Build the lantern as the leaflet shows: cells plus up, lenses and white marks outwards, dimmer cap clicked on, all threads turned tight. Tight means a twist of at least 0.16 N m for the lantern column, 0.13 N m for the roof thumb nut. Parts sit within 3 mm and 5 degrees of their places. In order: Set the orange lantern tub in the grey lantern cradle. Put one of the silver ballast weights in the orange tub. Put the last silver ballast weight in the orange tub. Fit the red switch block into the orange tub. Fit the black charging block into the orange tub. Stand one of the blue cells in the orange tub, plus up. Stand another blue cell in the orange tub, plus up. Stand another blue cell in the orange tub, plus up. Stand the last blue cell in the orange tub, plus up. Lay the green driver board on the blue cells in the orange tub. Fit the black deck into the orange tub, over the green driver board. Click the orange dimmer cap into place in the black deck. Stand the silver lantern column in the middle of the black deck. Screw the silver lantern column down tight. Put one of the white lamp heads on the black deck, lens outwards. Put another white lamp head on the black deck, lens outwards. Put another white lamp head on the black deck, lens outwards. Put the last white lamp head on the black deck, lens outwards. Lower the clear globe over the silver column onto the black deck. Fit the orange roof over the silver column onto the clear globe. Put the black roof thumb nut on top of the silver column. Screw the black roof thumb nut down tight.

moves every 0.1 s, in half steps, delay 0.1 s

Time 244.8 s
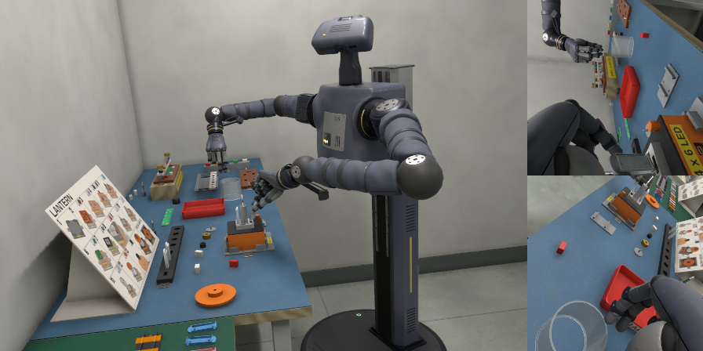C515 R453607693500600500508500400030t515524624i523569625m506569625r490540566l478539560e519558749 L487606571427568508508519402008t515469624i515438625m507455563r490458556l478458551e577571487

L500502497499502494500
L497498495500502487500
L494498495497502482500e476476498
L491496498494504479500
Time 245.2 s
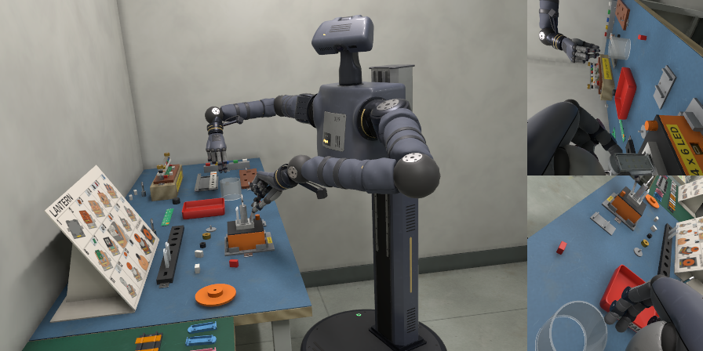C515 R453607693500600500508500400030t515524624i523569625m506569625r490540566l478539560e519558749 L486607570432573508508518402008t515469624i515438625m507455563r490458556l478458551e576569486

L490496502491504480500
L491500505490502481500
L489502504490502481500
L489502504490502481500
